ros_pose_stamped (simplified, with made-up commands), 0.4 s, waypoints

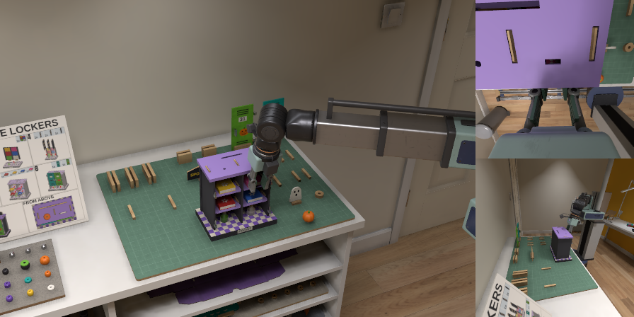R 504 584 156, 25 0 -97, 0 -100 0, 24. Base. Camera -616 1138 1095, 75 -33 -57, -39 -92 1
pose: {position: {x: 0.5039, y: 0.5845, z: 0.1560}, orientation: {x: -0.992, y: -0.002, z: -0.128, w: 0.002}}
gripper: {position: 0.0243}
base: {forward: 0.0000, left: 0.0000, turn_left: 0.000}

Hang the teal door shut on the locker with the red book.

pose: {position: {x: 0.4774, y: 0.5812, z: 0.1642}, orientation: {x: -0.992, y: -0.002, z: -0.129, w: 0.002}}
